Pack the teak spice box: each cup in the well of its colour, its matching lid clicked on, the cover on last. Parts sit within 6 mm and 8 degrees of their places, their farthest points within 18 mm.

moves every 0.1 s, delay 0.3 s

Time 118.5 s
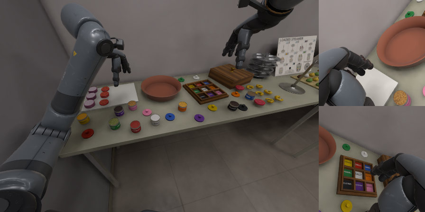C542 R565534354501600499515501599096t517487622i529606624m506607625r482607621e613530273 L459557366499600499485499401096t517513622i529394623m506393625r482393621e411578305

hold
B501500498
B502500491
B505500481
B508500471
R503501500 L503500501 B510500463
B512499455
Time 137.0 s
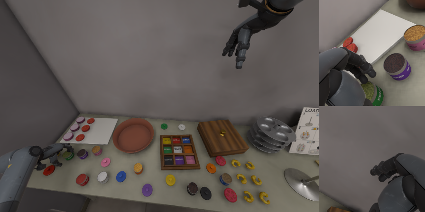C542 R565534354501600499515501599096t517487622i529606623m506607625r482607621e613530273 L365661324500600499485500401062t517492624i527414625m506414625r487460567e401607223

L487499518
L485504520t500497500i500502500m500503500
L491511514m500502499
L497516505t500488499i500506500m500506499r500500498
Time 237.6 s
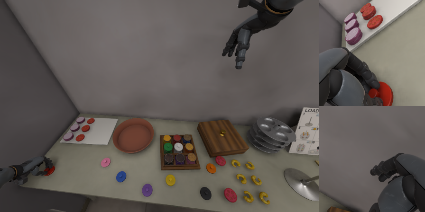C542 R565534354501600499515501599096t517487622i529606623m506607625r482607621e613530273 L341672311500600499502499400013t517470623i525441625m506441625r487460566e377574227

Lt503474490i499512495m500511494
Lt503476491i499512495r500500497
L500499500i499513495m500512494r500500497
L500490500r500500497
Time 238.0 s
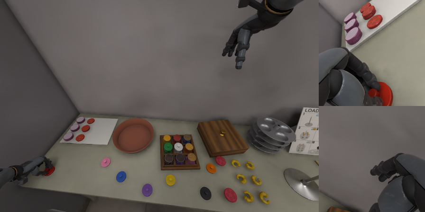C542 R565534354501600499515501599096t517487622i529606623m506607625r482607621e613530273 L340672311500600499501499400009t517468623i524443625m506443624r487460565e377575228

L502480502r500500497
L508471506e494477495
L515467511500501500500i499512495r500499497
L525469517500502500500
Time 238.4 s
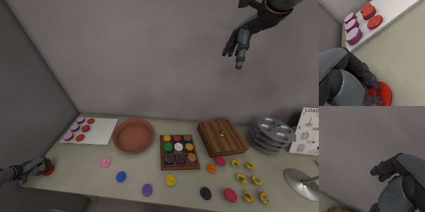C542 R565534354501600499515501599096t517487622i529606623m506607625r482607621e613530273 L341671311500600499502499400007t516467623i524443624m506443624r487460561e377573227

L534474523500502500500
L540481527500503500500r500499499
L544487528500503500500
L547492528500503499500
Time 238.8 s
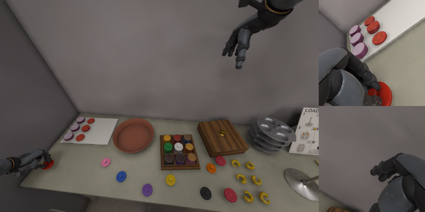C542 R565534354501600499515500599096t517487622i529606623m506607625r482607621e613530273 L347658316499600499500499400007t516467623i524444624m506443624r487459558e374561226

L548495528500503499500
L549498527500503500500
L548499524500503500500
L537499518500503500500
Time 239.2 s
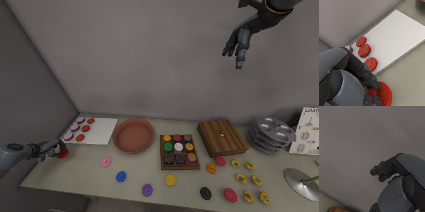C542 R565534354501600499515501599096t517487622i529606623m506607625r482607621e613530273 L366652327499600499496499400007t516467623i524444624m506443624r487458557e372550236

L526499513
L521500509500501499500
L520500508501502499500
L522500509
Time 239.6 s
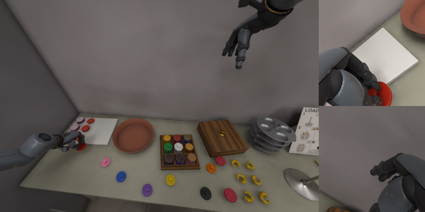C542 R565534354501600499515501599096t517487622i529606623m506607625r482607621e613530272 L385651338499600499492499400007t516467623i524444624m506443624r487458557e373542251

L528500512500502500500
L534499515e502506515
L540501514500502501500e501515512
L546501514499503501500e502519515
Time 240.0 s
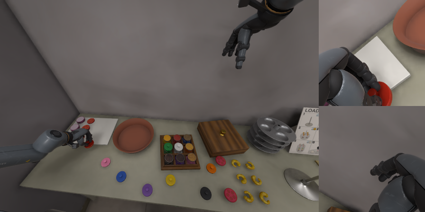C542 R565534354501600499515500599096t517487622i529606623m506607625r482607621e613530273 L394651342500600500490500401007t516467623i524444624m506443624r487458557e375541258

L551500516500503500500e503519519
L553499516500503500500e505523522
L555500515500504500500e508525524
L555499513500504500500
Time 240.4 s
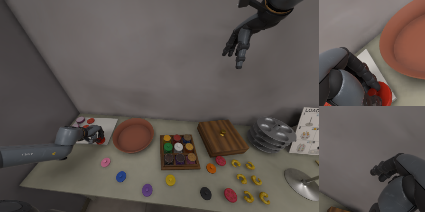C542 R565534354501600499515501599096t517487622i529606623m506607625r482607621e613530273 L411651348499600499487499401007t516467623i524444624m506443624r487458557e375546264

L554499512501503500500
L555499510501503500500
L554499509500503500500
L555500508500503500500
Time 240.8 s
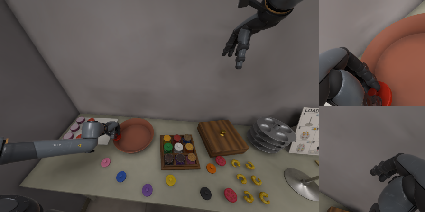C542 R565534354501600499515501599096t517487622i529606623m506607625r482607621e613530273 L435652355500600499481499402007t516467623i524444624m506443624r487458557e379556274

L555500507500503500500e525522528
L555499505500503500500e527520527
L555499503501503500500e529520525
L556500501501503500500e532520524
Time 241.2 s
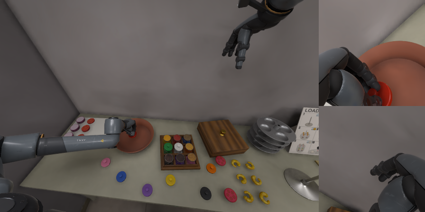C542 R565534354501600499515500599096t517487622i529606623m506607625r482607621e613530273 L459652359500600499477499403007t516467623i524444624m506443624r487458557e387568286

L556500501500503500500
L555500499500503500500
L555500498500503500500
L555500497500503500500e540511517
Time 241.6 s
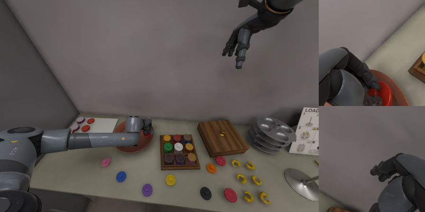C542 R565534354501600499515501599096t517487622i529606623m506607625r482607621e613530273 L483652361499600500473500404007t516467623i524444624m506443624r487458557e400576297

L554500495501503499500t504476491m500511495r500499499e541509515
L551502494501503499500
L545504494500503500500
L533504496500502500500
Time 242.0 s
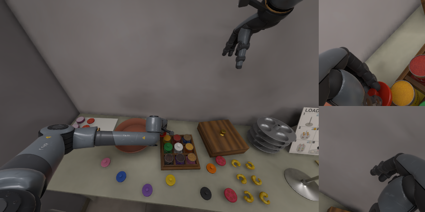C542 R565534354501600499515501599096t517487622i529606623m506607625r482607621e613530273 L507652360499600499468499405007t516467623i524444624m506443624r487458557e417583305

L520505497
L508503498
hold
hold
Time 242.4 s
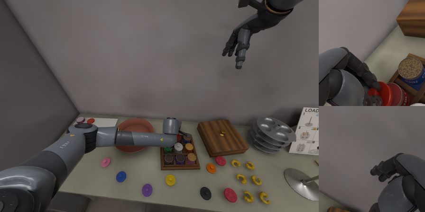C542 R565534354501600499515501599096t517487622i529606623m506607625r482607621e613530273 L526654358499600499465499406007t517466623i524443624m506443624r486457556e433587309

hold
L500506501500500499500
L501513501500500498500
L501514500
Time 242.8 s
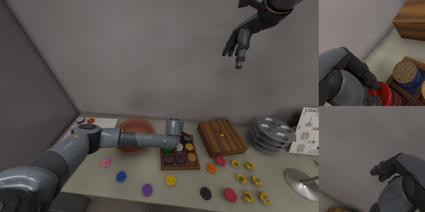C542 R565534354501600499515501599096t517487622i529606623m506607625r482607621e613530273 L529655358499600500465499406007t517466623i524443624m506443624r486457556e435588308

L500512500e502502499
L499512500
L499514500
L499518499
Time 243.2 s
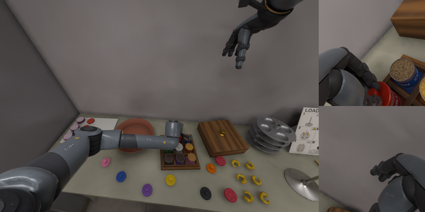C542 R565534354501600499515501599096t517487622i529606623m506607625r482607621e613530273 L529659358501600499465500406007t517466623i524443624m506443624r486457556e435590307

L499521500
L499513500
L499504500
L499499501
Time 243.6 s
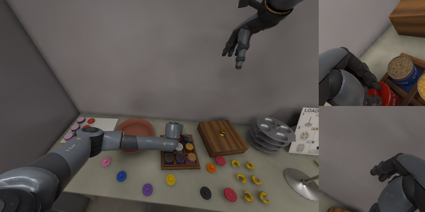C542 R565534354501600500515500599096t517487622i529606623m506607625r482607621e614530274 L530661359502600501464501407007t517466623i524443624m506443624r486457556e437591308

L499495500
hold
hold
hold
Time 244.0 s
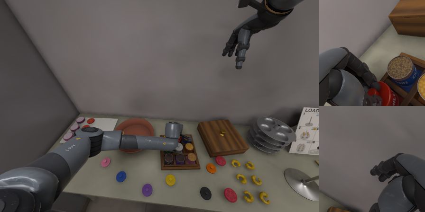C542 R565534354500600499515501599096t517487622i529606623m506607625r482607621e613530272 L529661358501600499464500407007t517466623i524443624m506443624r486457556e436590307

L500499501
hold
hold
hold
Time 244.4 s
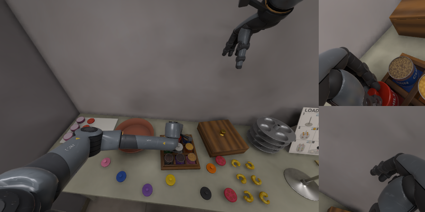C542 R565534354501600500515500599096t517487622i529606623m506607625r482607621e613530273 L529660358501600500465500406007t517466623i524443624m506443624r486457556e436590308

hold
L500499500
hold
hold
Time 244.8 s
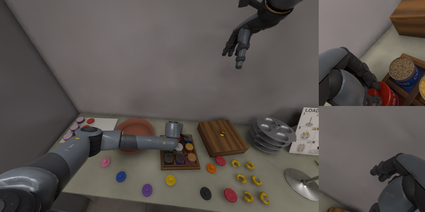C542 R565534354501600499515501599096t517487622i529606623m506607625r482607621e613530272 L529660358501600500465500406007t517466623i524443624m506443624r486457556e435590307

hold
hold
L500502499t502483494i499509497m500508496
L500504498t500495499i500503499m500502499
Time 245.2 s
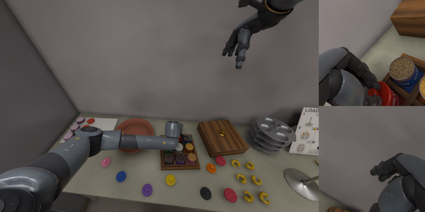C542 R565534354501600499515501599096t517487622i529606623m506607625r482607621e613530273 L529660358501600500465500406007t517466623i524443624m506443624r486457556e435590307

Lt500501500i500499500m500499500
Lt500501500i500498500m500499500
Lt500501500i500498500m500498500
L500499500t500502500i500498500m500498500
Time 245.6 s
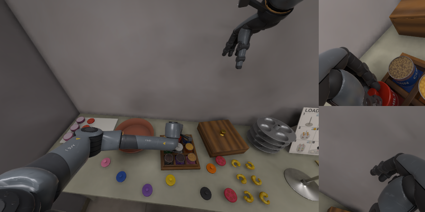C542 R565534354501600499515501599096t517487622i529606623m506607625r482607621e613530273 L529660358501600500465500406008t517467623i524443624m506443624r486457556e436591307

L500498500t500506500i501492500m500492500r500501502
L500497500t500508500i501489500m500489500r500502506
Lt500505500i501492500m500492500r500502508
Lm500497500r500502506
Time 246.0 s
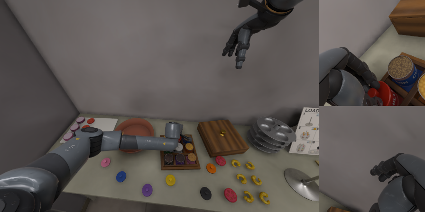C542 R565534354501600499515501599096t517487622i529606623m506607625r482607621e613530273 L529661358501600500465500406013t516469623i525440625m506440624r486457556e436591307

Lr500501505
Lr500500503
hold
hold
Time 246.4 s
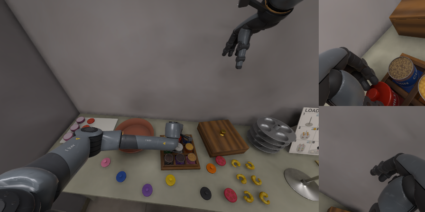C542 R565534354501600499515501599096t517487622i529606623m506607625r482607621e613530273 L529660358501600500465500406029t516476623i526431625m506431624r487460564e436590307

L500500499
hold
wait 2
L500491499e498493504
L499482498
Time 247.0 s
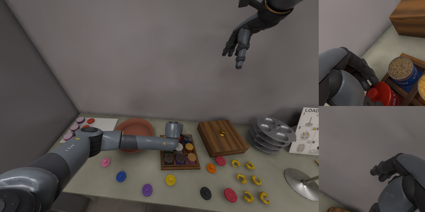C542 R565534354501600499515501599096t517487622i529606623m506607625r482607621e613530273 L529660358501600500465500406029t516476623i526430625m506431624r487460566e436590307

L494481492500499500500
L488487482500497500500
L481492471500494500500
L475496462500493501500e475505489
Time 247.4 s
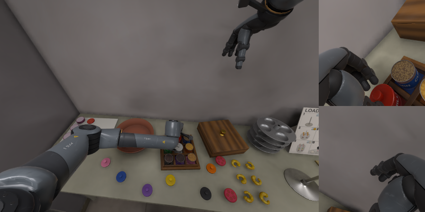C542 R565534354501600499515501599096t517487622i529606623m506607625r482607621e613530272 L528655357501600500465500406029t516476623i526430625m506431624r487460566e434588308

L471499456500492501500e473506486
L470500454499491501500e473508483
L470500454499491501500e475508481
L471501454500492501500e477507480
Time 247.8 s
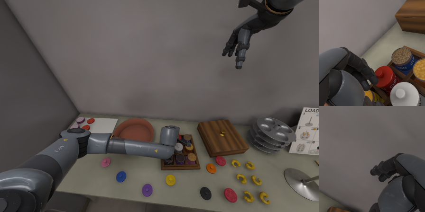C542 R565534354500600499515501599096t517487622i529606623m506607625r482607621e613530273 L520652343501600500473500404029t516476623i526430625m506431624r487460566e425589305

L470501453500492501500e477507479
L470501454499491501500e479507478
L470503454499491501500e480507477
L470505454500492501500e481507476
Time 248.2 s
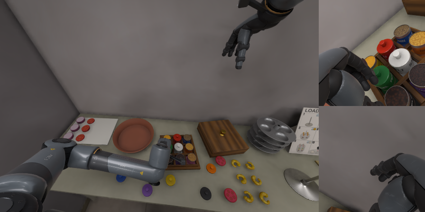C542 R565534354500600499515501599096t517487622i529606623m506607625r482607621e613530273 L507652323500600500485500401029t516476623i526430625m506431624r487460566e414593297

L471510455500492501500e482507474
L472514457499492501500e484506474
L477519463499493500500e487505477
L482523472500495500500
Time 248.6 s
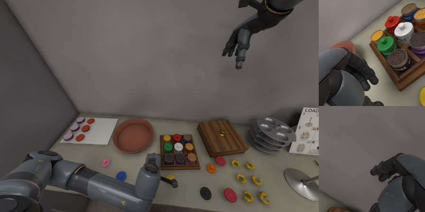C542 R565534354500600499515501599096t517487622i529606623m506607625r482607621e613530273 L494653303500600500498500400029t516476623i526430625m506431624r487460566e405595287

L489524483500497501500
L495521492
L498513498
hold
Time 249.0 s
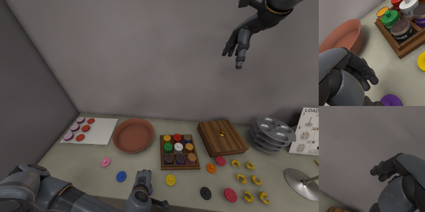C542 R565534354501600499515501599096t517487622i529606623m506607625r482607621e613530273 L484662289499600500507500400029t516476623i526430625m506431624r487460566e399598277

L500500500
hold
L501501500t501498500i500503500m500503500
L501506500i500501500m500501500
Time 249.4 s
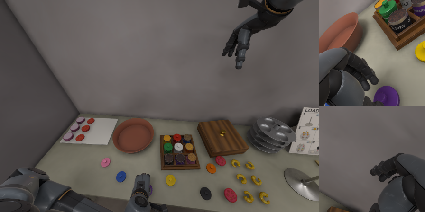C542 R565534354501600499515501599096t517487622i529606623m506607625r482607621e613530273 L483666287499600500508500400029t516476623i526430625m506431624r487460566e399599274

L501512500t501491499i500505499m500504499r500500498
L501514500t500497500i500504500m500504500r500500501
L500513500t500497500i500504500m500504500r500500501e503502502
L500508500t500499501i500503501m500504501r500500501
L500504500i500504500m500504500
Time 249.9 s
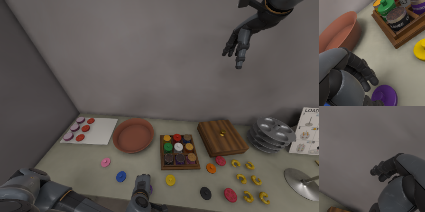C542 R565534354501600499515501599096t517487622i529606623m506607625r482607621e613530273 L484669288499600500508500400024t517473623i525433624m506433624r487460566e399600274

L500502500t500497500i500505500m500505500
Lt500495500i499506500m500505500
L500501500t500497500i500505500m500505500
Lt500499500i500502500m500501500
